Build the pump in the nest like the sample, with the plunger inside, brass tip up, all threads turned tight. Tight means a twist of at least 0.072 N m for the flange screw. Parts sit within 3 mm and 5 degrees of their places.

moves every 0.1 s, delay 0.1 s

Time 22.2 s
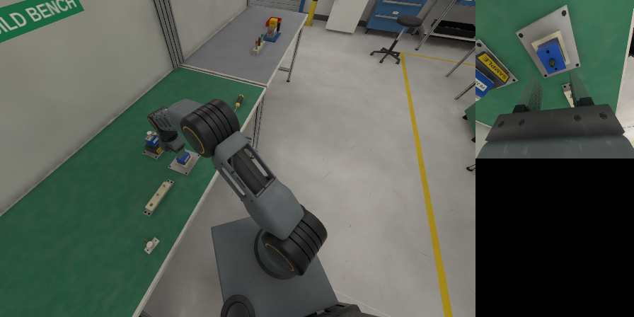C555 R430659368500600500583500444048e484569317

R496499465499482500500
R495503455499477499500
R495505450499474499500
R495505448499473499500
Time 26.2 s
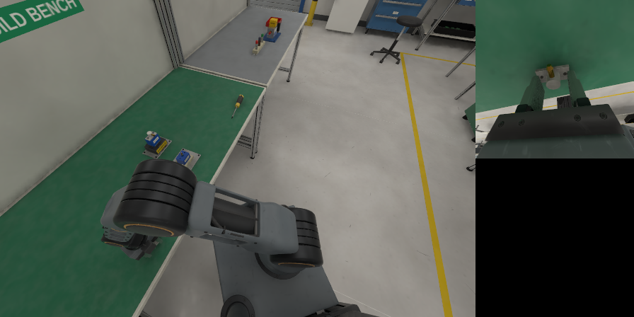C555 R420680277507600495552500585038e469564276

R500500500500500500466
hold
hold
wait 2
R500490500
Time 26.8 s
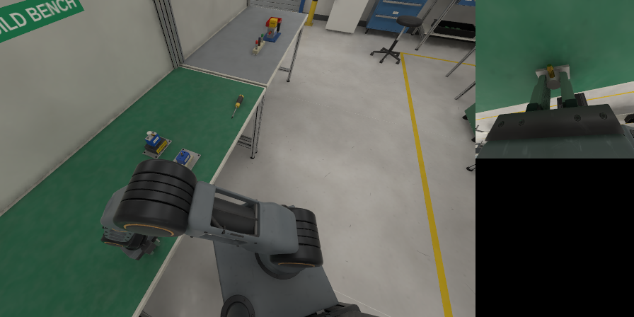C555 R420680277508600495552500585020e469565276

R500481501500501500500
R501478506501505500500
R502481513501511500500
R502484525502522500500
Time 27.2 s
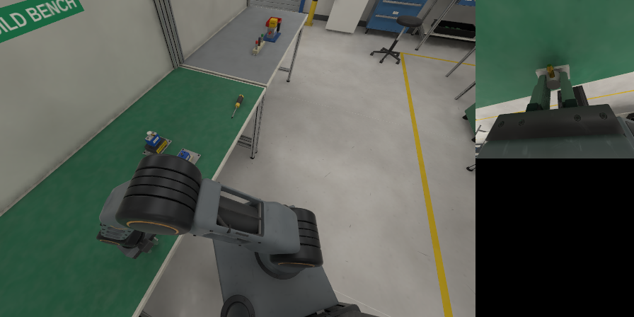C555 R420674278507600496555500584020e472561277

R504488537503533500500
R505491546503541501500
R505491551504546501500
R506491552504547501500
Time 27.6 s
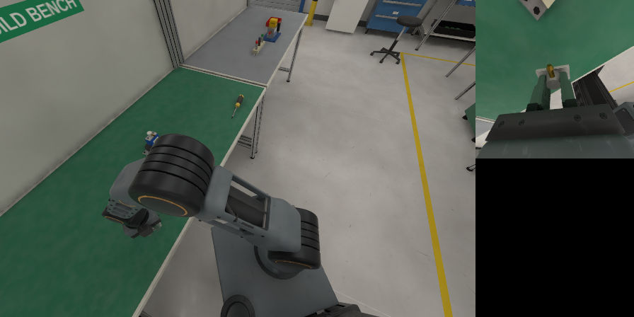C555 R422668293504600496586498551020e477557283

R505490552503547501500
R505490553502547501500
R505491552502546501500
R506491552502547502500
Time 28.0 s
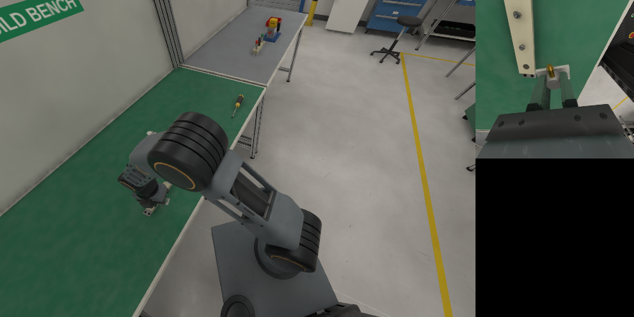C555 R425664319501600498596499474020e481557296

R505490552501547502500
R505490552501547502500
R505491551500546502500
R505491551500546503500
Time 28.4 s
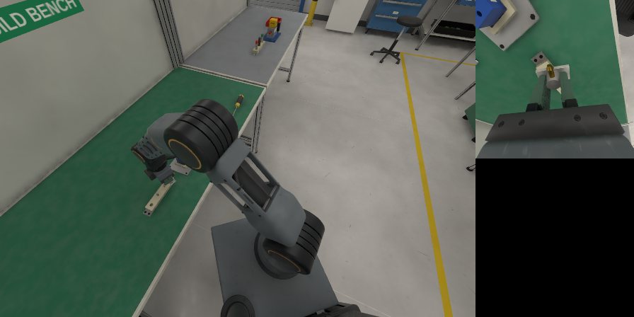C555 R427660339497600500563502422020e484558303

R506491552500546503500
R505491550499545503500
R504492546499542503500
R504497535499532502500
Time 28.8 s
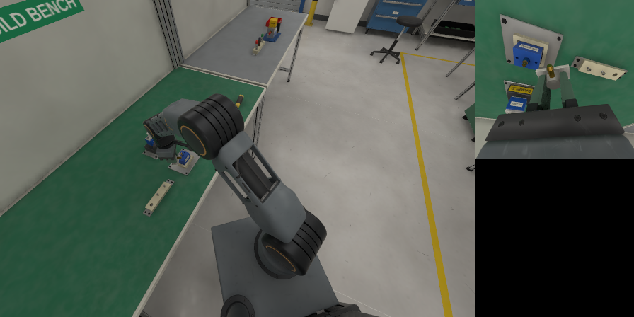C555 R429655364493600502490501401020e487564314

R503503524499522501500
R501510514500513501500
R500513506500505501500
R500510501
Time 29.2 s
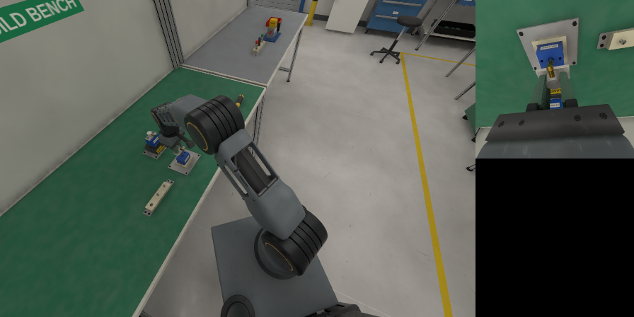C555 R430657373492600503462500407020e486568318

R501503500500500500500
R501501499
hold
hold
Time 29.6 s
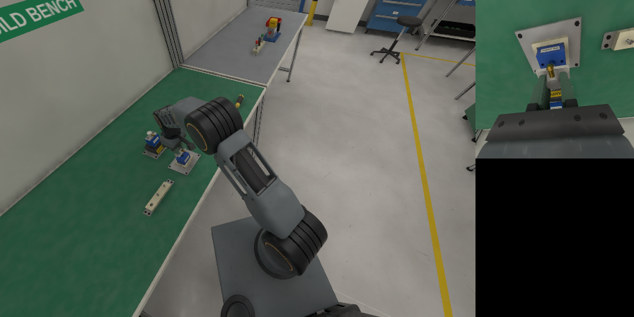C555 R430660373492600503461500408020e486569319

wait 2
R500502501
R501504502
R501506501
R501506501
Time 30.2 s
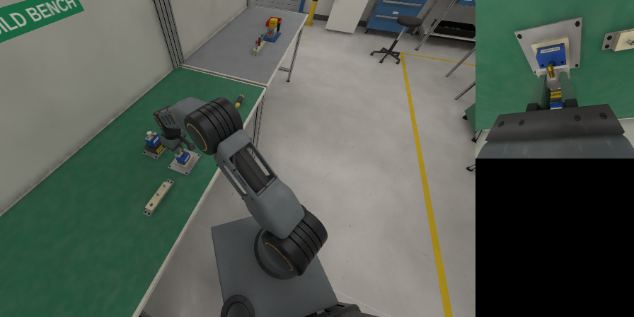C555 R430661374492600503461500408020e486570319

R500507500
R500508500
R500509500
R500509500
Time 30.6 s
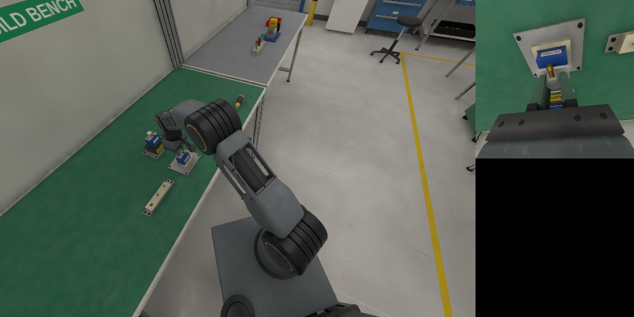C555 R430664374492600503461500408020e485571320

R500507500
R500504500
hold
hold
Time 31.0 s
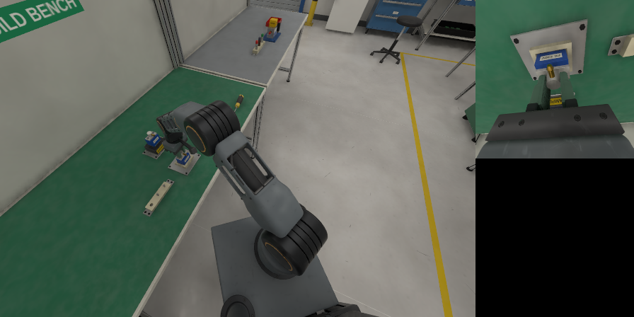C555 R430667374492600503461500408020e485572321

R500501500500500500514
hold
hold
R500501500
hold
